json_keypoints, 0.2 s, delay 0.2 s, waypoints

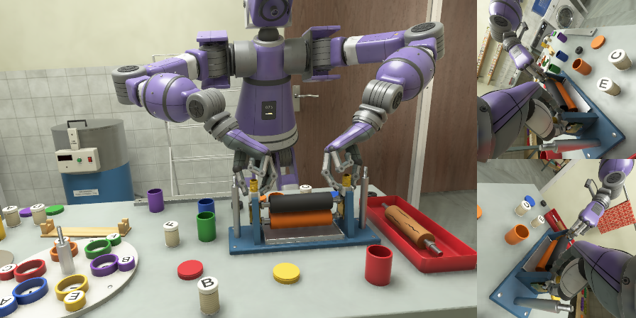R 525 -108 925, 39 -4 -92, 1 100 -4, 19, tips 15 30 124, 24 63 126, 6 63 125, -10 44 55. L 527 100 924, 40 1 -92, 3 100 2, 18, tips 16 -31 124, 23 -64 125, 6 -64 125, -10 -43 56. Base. Camera 1190 -167 1190, -96 4 -28, 6 100 -5
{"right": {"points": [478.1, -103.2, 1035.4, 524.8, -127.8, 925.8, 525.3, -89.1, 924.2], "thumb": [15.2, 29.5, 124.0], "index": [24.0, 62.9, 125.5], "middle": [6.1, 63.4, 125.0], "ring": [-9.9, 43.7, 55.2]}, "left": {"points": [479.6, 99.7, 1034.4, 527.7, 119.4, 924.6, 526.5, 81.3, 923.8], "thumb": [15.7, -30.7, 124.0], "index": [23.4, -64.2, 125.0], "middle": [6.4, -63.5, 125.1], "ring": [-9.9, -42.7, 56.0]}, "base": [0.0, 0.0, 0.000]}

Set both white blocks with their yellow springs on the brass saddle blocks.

{"right": {"points": [478.6, -103.1, 1024.3, 525.3, -119.9, 914.5, 525.6, -96.7, 913.5], "thumb": [16.7, 47.9, 118.1], "index": [21.7, 53.0, 121.4], "middle": [5.6, 54.4, 121.9], "ring": [-9.9, 43.8, 55.1]}, "left": {"points": [480.8, 97.5, 1024.0, 528.1, 111.6, 914.0, 527.6, 88.4, 913.3], "thumb": [18.7, -57.8, 113.1], "index": [21.5, -50.3, 120.1], "middle": [5.6, -49.6, 119.2], "ring": [-9.8, -42.8, 55.9]}}
